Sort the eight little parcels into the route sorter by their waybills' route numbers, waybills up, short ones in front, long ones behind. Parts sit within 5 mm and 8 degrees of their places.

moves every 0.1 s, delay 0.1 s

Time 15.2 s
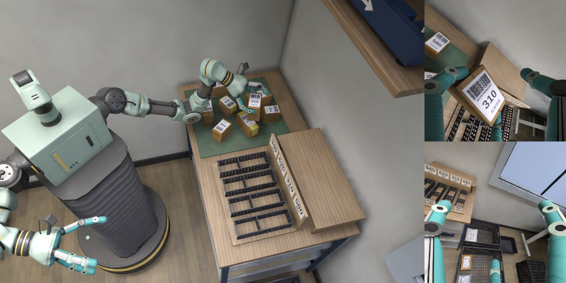C556 R425707304594535499497504400142t500418647i571541647m429541647e327735276 L547744463579558482556419484094t500553647i549474646m451474646e475775477

L486491430499523501500i475504497
L486493430500523501500m526504497
L485495430500523500500i474504497
L485499430500522500500
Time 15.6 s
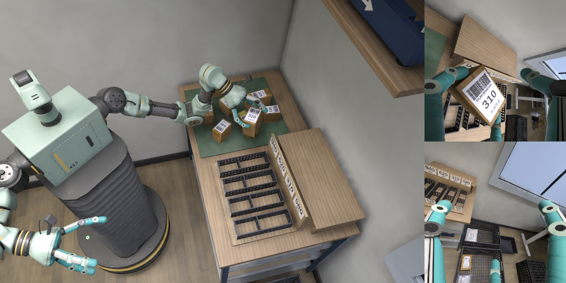C556 R425707303594535499497504400142t500418647i571541647m429541647e327735276 L543742441572559464552420471094t500553647i549473646m451473646e478773470

L485503430500522500500i473504496m527504496e505504456
L486507430500522501500m528504496e503506451
L487512431500523501500i472504496e499510446
L487519433499523501500m529504496e493514443
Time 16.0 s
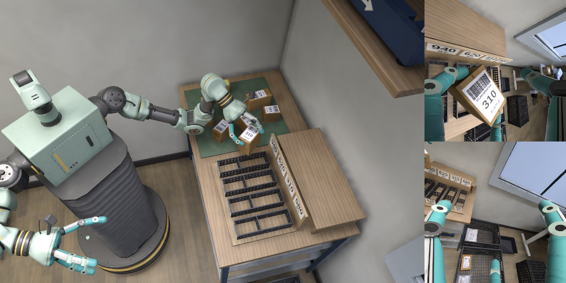C556 R424707303594535499497504400142t500418647i571541647m429541647e327735276 L538745418561560448544420460094t500553647i549473646m451473646e479775457

L487527436499523500500i471504496e487518442
L488534439499522500500m530504496e481520441
L489539442500522500500i470504496e477519440
L489543445500522500500i469504495m531504495e474517442
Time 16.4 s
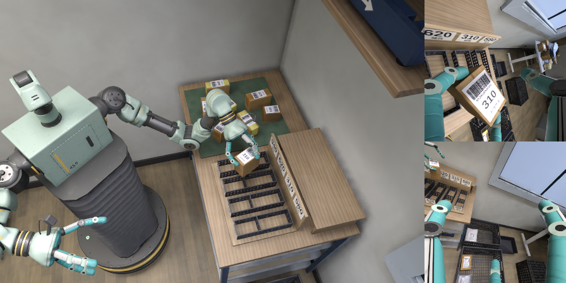C556 R424707303594535499497504400142t500418647i571541647m429541647e327735276 L535755398546560434534420451094t500553647i549473646m451473646e475781439

L490546448500522500500e473514443
L491550453500521500500e473511448
L492551459500520501500i468505495m532504495e475507454
L494549469500518501500e479504462
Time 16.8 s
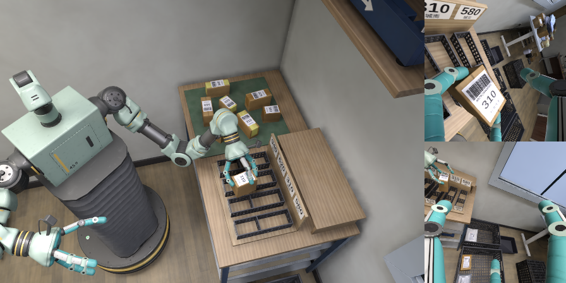C556 R424707303594535499497505400142t500418647i571541647m429541647e327735276 L532770382529560426522420444094t500553647i549473646m451473646e466785423

L495544480500514500500i467505495m533505495e483502471
L497534489500510500500i467505494m533505494e488501481
L498524495i466505494m534505494e492501489
L499514499501503500500e496500494
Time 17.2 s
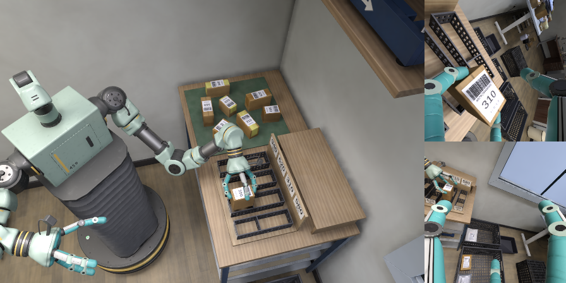C556 R424707303594535499497505400142t500418647i571541647m429541647e327735276 L531782376519560422514420442094t500553647i549473646m451473646e462786416

Li465505494m535505494
hold
L499499501i464505493m535506493
Lm536506493
Li463506493
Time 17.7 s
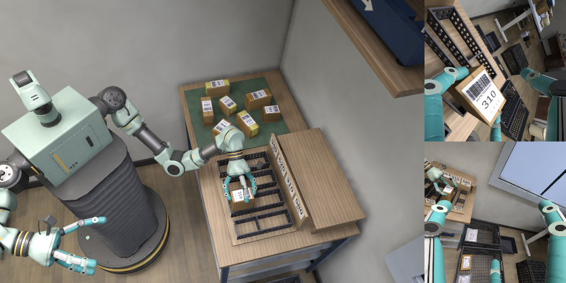C556 R424707303594535499497505400142t500418647i571541647m429541647e327735276 L531784376518561423514420441094t500553647i549473646m451473646e461786415

Lm537506493
hold
Li462506492m538506492
L500498503
Li461506492
Lm539506492
hold
Li460507492m540507491
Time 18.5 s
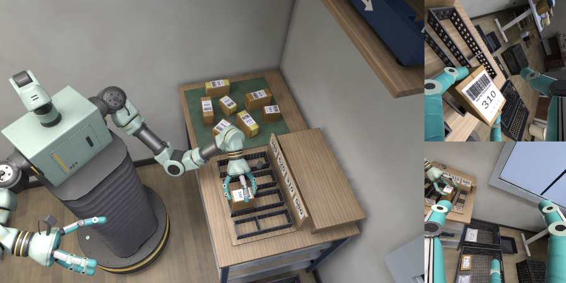C556 R424707303594535499497505400142t500418647i571541647m429541647e327735276 L531784377518561423514420441094t500553647i549473646m451473646e461786416

Li460507491
Li459507491
L500499502m541507491
L501501502502500501500i458507491
L502504503503500501500
L501507502503500501500m542507491
L501511502i457507490m542507490
L500517502e493501491
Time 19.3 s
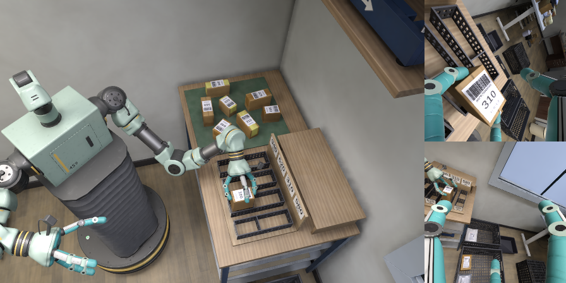C556 R424707303594535499497505400142t500418647i571541647m429541647e327735276 L531786377518563424514422439094t500553647i549473646m451473646e462786416

L499522501m543507490e491501487
L498526501e489502486
L499526501i456507490
L499523501m544507490
